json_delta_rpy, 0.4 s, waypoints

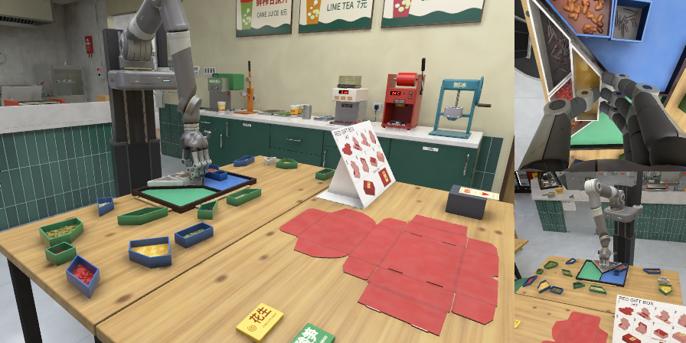R 426 102 59, 6 2 -100, 93 35 6, 0, tips 0 -12 175, 30 10 178, 0 9 178, -30 9 178. Base. Camera 1636 -419 448, -79 54 -28, 56 83 2

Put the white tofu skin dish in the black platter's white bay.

{"arm": {"position": {"x": -0.6, "y": 0.0, "z": -9.2}, "thumb": {"thumb_x": 0.0, "thumb_y": 15.6, "thumb_z": -8.0}, "index": {"index_x": 0.0, "index_y": -10.0, "index_z": -4.0}, "middle": {"middle_x": 0.0, "middle_y": -8.8, "middle_z": -3.4}, "ring": {"ring_x": 0.0, "ring_y": -8.0, "ring_z": -3.0}}}
